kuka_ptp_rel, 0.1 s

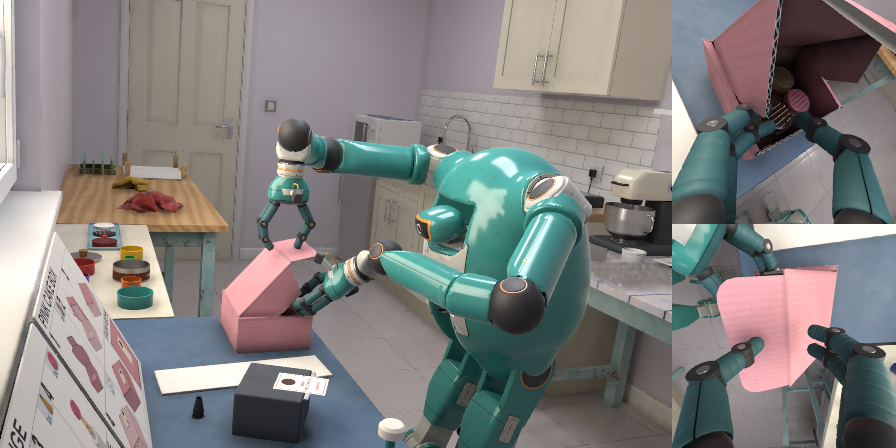R joints 96 31 -59 76 86 -102 63, 512 -27 218, 2 0 -100, 100 1 2, 48, tips 0 -31 144, 12 34 146, -12 34 146. L joints 54 52 -57 120 -143 45 -26, 481 20 103, 54 -62 -57, -48 -78 40, 24, tips 0 22 146, 12 -21 146, -12 -17 146. Torso joints 480. Base. Camera 894 1283 560, -35 -91 -21, -94 34 9

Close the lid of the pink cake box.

R: PTP_REL {A1 -0.86, A2 -0.64, A3 -0.36, A4 -1.16, A5 -0.29, A6 0.51, A7 -0.76}
R: GRIP(54.2)
R: SET_thumb({thumb_x 0.0, thumb_y -1.5, thumb_z -0.1})
L: PTP_REL {A1 -0.06, A2 0.12, A3 0.01, A4 -0.06, A5 0.17, A6 -0.32, A7 -0.12}
L: GRIP(26.5)
L: SET_middle({middle_x 0.0, middle_y -1.3, middle_z 0.3})
